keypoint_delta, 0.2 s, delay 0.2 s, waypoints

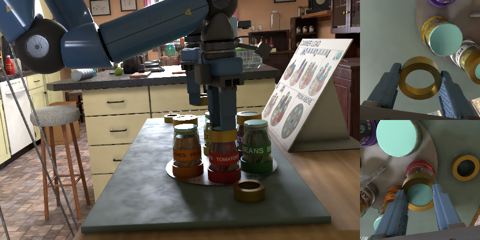R 71 160 722, 0 100 0, 35 0 -94, 38. L 46 144 941, 0 100 0, -60 0 -80, 55. Base. Camera 290, -1 20 98, 100 7 0

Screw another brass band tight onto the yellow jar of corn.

R510480480454500514546500486 L521500469503500510493500494 B501499500
